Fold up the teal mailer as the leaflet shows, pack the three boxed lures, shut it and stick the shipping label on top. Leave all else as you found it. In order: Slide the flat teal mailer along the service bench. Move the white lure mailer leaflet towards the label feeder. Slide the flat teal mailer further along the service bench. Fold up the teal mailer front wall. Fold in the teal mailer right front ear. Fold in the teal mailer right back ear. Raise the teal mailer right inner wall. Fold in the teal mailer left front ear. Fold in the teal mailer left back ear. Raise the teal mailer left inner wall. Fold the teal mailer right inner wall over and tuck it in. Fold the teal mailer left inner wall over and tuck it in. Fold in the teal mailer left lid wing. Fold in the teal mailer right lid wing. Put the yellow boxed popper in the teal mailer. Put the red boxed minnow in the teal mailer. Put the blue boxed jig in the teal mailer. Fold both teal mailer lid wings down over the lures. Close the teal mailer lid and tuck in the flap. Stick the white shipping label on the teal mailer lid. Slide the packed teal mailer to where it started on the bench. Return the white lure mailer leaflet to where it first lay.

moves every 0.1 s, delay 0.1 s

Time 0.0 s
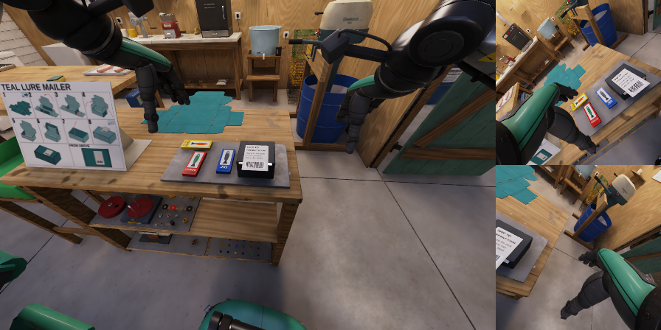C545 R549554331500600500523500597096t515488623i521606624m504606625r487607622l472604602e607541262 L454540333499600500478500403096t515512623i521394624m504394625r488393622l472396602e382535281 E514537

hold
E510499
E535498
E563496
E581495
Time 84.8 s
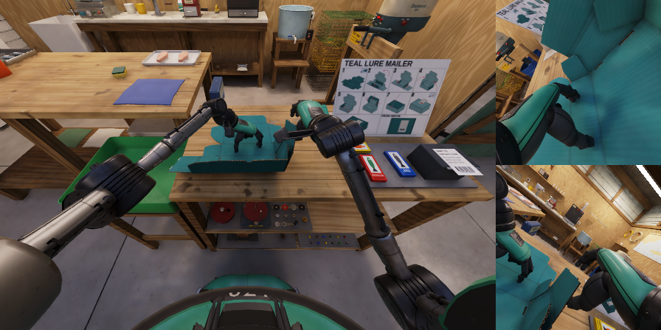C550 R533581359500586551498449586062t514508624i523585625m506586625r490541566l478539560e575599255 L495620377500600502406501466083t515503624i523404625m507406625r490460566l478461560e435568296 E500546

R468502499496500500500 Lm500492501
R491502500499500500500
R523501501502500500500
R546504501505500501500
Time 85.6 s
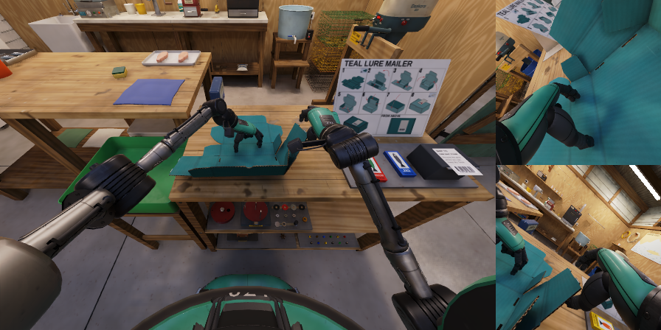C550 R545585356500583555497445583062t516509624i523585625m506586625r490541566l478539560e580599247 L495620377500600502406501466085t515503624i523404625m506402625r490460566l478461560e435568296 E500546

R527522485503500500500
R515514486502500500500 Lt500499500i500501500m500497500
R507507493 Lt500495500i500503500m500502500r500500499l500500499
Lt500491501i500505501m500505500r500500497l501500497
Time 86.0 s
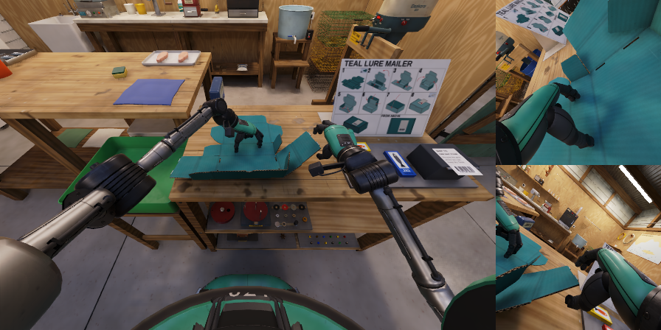C550 R555593350499581559497441581062t515509624i523585625m506586625r490541566l478539560e588597229 L495620377500600501406500466084t515502624i523405625m506402625r490460566l478461560e435568296 E500546

Lm500506501
Lt500492501i500501500m500505501r500500497l501499497
Lt500494501m500504501r500500497
Lt500495501l500500498
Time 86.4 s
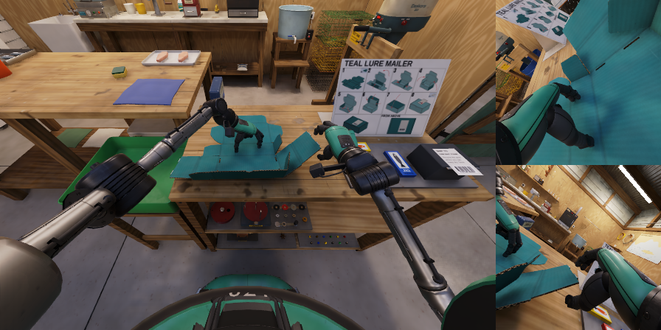C550 R555593350499581559497441581062t515509624i523585625m506586625r490541566l478539560e588597229 L495620377500600501406501466083t515503624i523407626m506403625r490460563l479460556e436568296 E500546

R500501502 Lt500496500i500499500m500503500r500499498l500499498
Lr500499500l500499500
R499501502 Lt500497500i500498500m500502500l500500501
Lm500502501r500500502l500501502
Lt500498501
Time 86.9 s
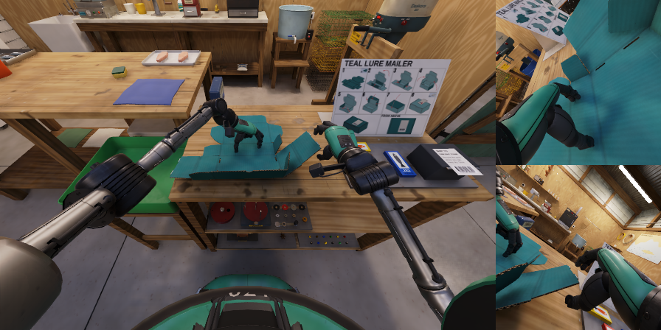C550 R555593351499581559497441581062t515509624i523585625m506586625r490541566l478539560e587597229 L495620377500600501406501466083t515503624i523407626m506403625r490459562l478460556e436568296 E500546

R500499500499499500500t500497500i500502500m500502500 L499509499r500500502l501500502
R496490496497494498500t500492500i500508500m500508500 L499502499
R491481493495487495500t500487500i500512500m500513500 L496494498499498501500t500494501i500503500m500503501l500500501
R487479493494483493500t500487500i500512500m500512500 L485483492501493500500t501483500i500509500m500509500
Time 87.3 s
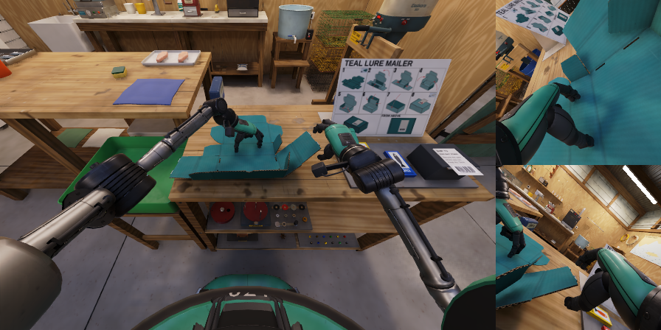C550 R553589348497583556488444582078t515501624i524594625m507594625r490541566l478539560e594593231 L495619376500600500406500465080t515501625i523406626m506405625r490459564l479460558e434568295 E500546

R485481494494483494500 L474474484503487498500t501471499i499515501m500515499r500500498l500500498
R482485497494483495500i500503500m500503500 L467474478504483497500t502463494i499519499m500519497r500500497
R480489501494482495500 L467478476505483497500t499509499i501497499m501499500r500500503l500501502
R480493506494482494500 L467482477505483497500r500501503l500500502e453505471
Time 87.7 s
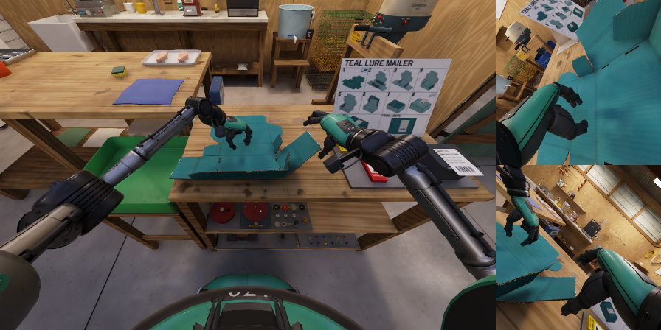C550 R546583347491588547463453580094t515492624i524601625m507601625r490541566l478539560e606583242 L483609368502600507416505446035t516471623i523422625m506421624r490460563l479461557e414574286 E500546

R483496507495485495500 L472488480503486497500l500500502
R491498505 L485494489501492498500t500509500i500497500r500500501l501500501
hold
Ll500500501
